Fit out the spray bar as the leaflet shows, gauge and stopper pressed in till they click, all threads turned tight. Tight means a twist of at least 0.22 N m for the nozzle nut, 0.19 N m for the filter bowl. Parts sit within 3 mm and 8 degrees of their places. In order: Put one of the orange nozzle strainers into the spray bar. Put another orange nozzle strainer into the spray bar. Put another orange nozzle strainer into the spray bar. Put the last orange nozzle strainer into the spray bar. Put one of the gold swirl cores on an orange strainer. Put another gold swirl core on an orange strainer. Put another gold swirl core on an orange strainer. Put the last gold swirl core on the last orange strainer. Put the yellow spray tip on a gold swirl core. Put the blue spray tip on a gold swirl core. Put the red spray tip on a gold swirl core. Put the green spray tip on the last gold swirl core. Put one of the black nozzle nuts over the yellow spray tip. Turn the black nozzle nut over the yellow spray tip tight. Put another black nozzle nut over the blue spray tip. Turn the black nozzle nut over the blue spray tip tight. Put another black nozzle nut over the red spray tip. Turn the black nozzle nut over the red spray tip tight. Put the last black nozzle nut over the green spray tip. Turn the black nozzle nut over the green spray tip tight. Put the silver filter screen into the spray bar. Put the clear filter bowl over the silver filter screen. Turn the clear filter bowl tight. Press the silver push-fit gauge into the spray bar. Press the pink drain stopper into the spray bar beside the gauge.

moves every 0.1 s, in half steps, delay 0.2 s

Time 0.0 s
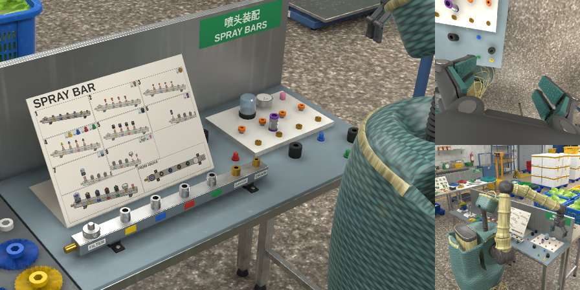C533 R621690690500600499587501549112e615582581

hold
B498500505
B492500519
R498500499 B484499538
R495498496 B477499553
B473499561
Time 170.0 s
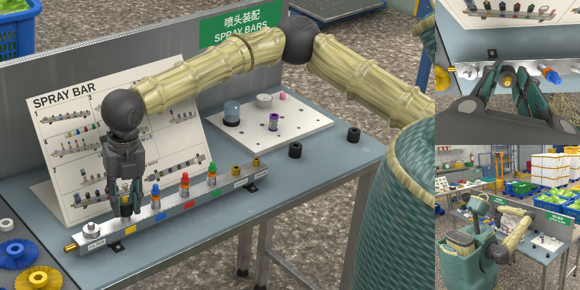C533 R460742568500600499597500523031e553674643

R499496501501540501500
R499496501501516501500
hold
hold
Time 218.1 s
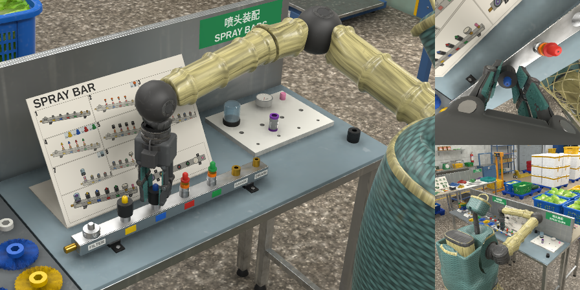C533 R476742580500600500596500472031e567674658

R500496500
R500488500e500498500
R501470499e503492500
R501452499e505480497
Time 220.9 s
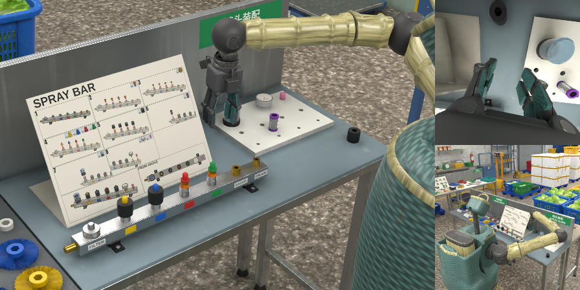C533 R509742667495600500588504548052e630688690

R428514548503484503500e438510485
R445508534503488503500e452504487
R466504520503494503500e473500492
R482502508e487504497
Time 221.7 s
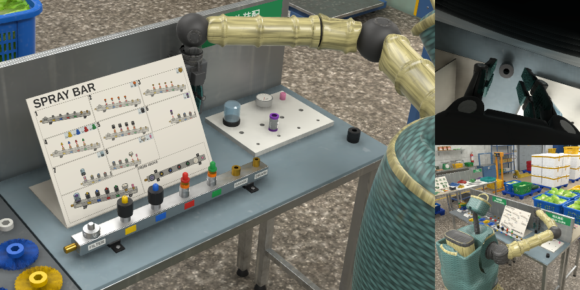C533 R488747683494600500578505562052e612691686

hold
hold
R500510497
R500520494
R500534494
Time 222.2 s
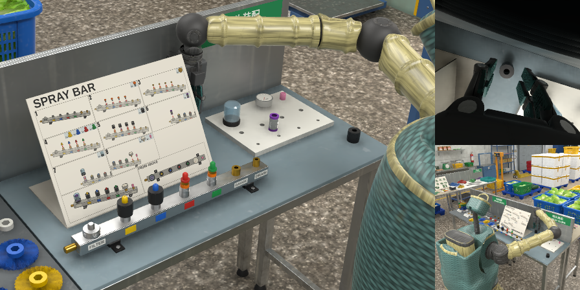C533 R488746683494600500578505562052e612691686

R500540497e499518501
R499538499e499522501
R497528500e494516500
R499516499e497508500
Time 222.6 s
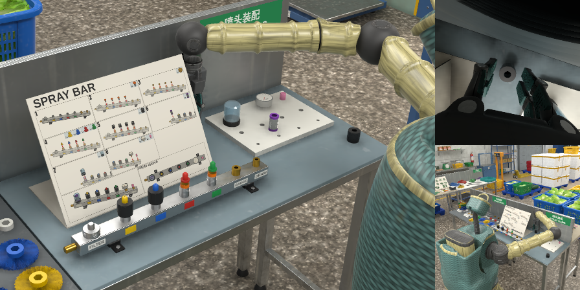C533 R488753682494600500578505562052e611694686

R499508499500500500473e500504500
R500502500e500502500
hold
hold
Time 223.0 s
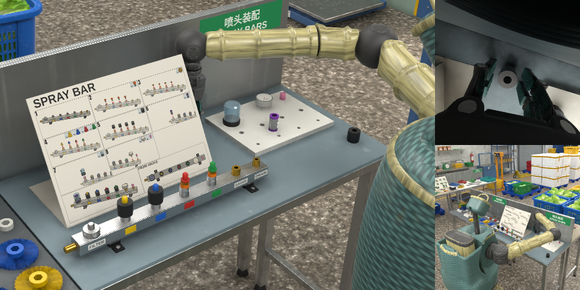C533 R488757682494600500578505562052e611696686

hold
hold
hold
hold
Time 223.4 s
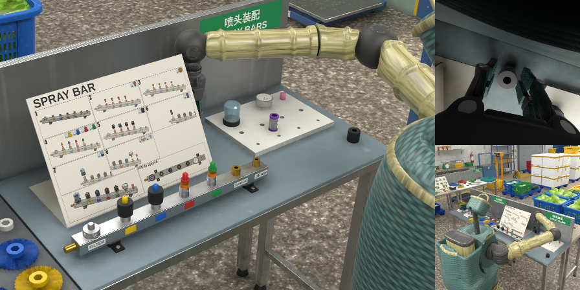C533 R488758682494600500578505562040e611696686

hold
R501496499
R503490497501498501490
R512478489503482500500
R529470480503462497500e522488506
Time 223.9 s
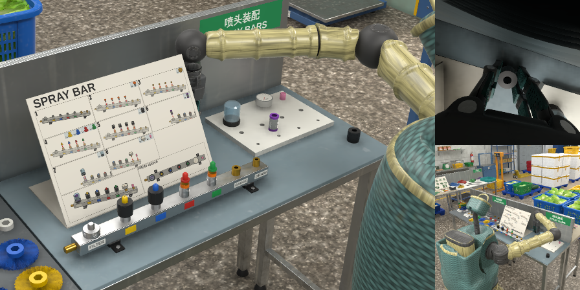C533 R488757682494600500578505562030e611696686

R552466463503448497500e543488512
R571466448503440497500e562486515
R580466440503440497500e567486514
R581470436503440497500e569488513
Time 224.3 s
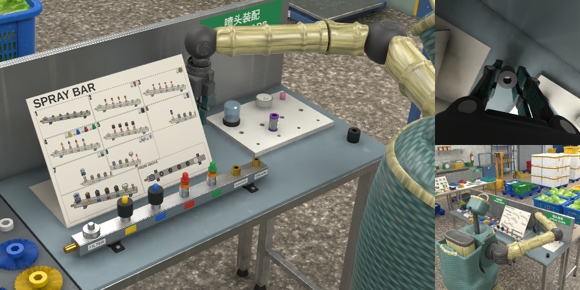C533 R496751676494600501556502583030e617693688

R582474434501434496500e563490510
R582472431501426496500e557492508
R573470423501418496500e544490504
R560468414504410496500e526488501
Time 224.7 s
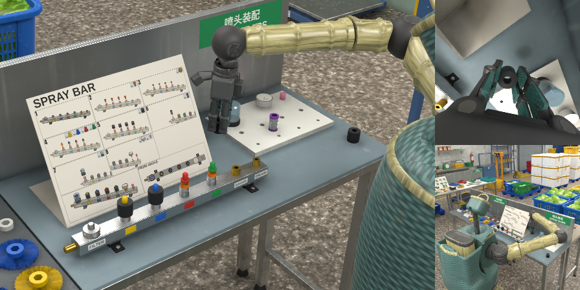C533 R514745662495600501511499599030e631690690

R538466406504404496500e497486497
R517464400502402494500e470484495
R492466397502402494500e440484489
R471468400501406496500e423482485
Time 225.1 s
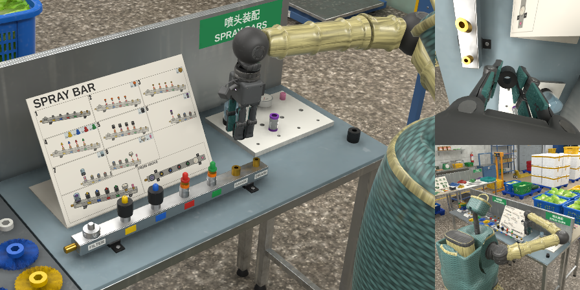C533 R525738644496600501447497585030e637688691

R453470402501414496500e408482480
R443472407501420499500e401484473
R438472410501424499500e399488469
R438474413500426497500e400490465
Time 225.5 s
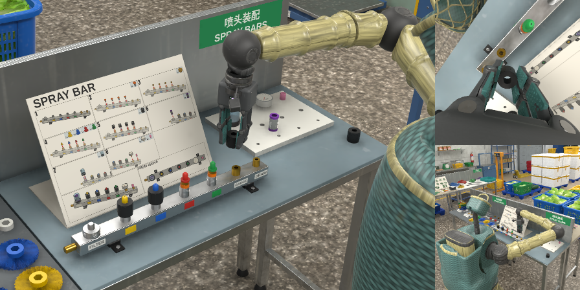C533 R518731623498600501406498533030e622684688

R438476413500432497500e401492461
R438478413500436500500e401496455
R440486417500432500500e411498456
R446498425500430500500e417508455
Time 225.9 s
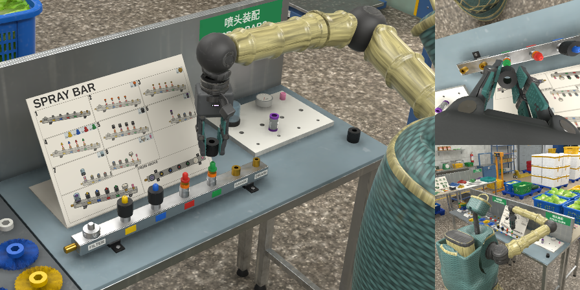C533 R504725604500600500402500480030e600681680

R460512446500448500500
R477522469500468500500
R492518488499486501500
R498510496
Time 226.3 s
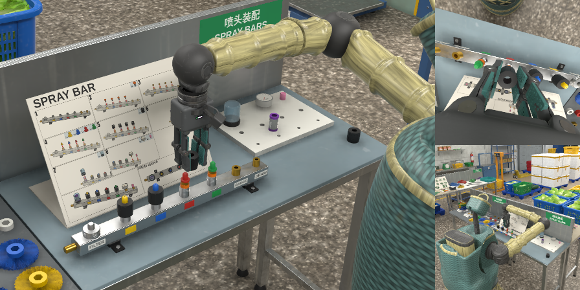C533 R494726590501600501419501441030e582682671

R500504500
hold
hold
hold
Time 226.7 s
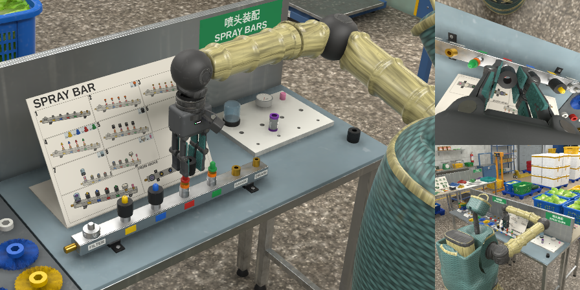C533 R493728590500600500422500438030e581684670

R495502509
R490506518
R491510516e502514504
R495510509
R497514503
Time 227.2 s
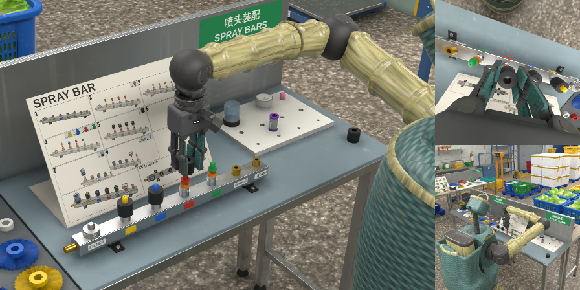C533 R492729591500600500421500438030e581684671

R499518501
R500526500
R500530500
R501532499e499518501
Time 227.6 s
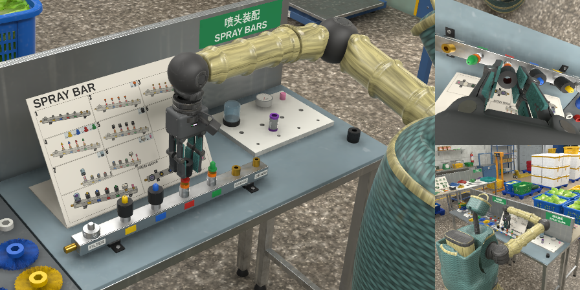C533 R492732593500600500421500438030e581686671

R501530499e500520503
R500528500e499520501
R499522501e497516500
R500512500
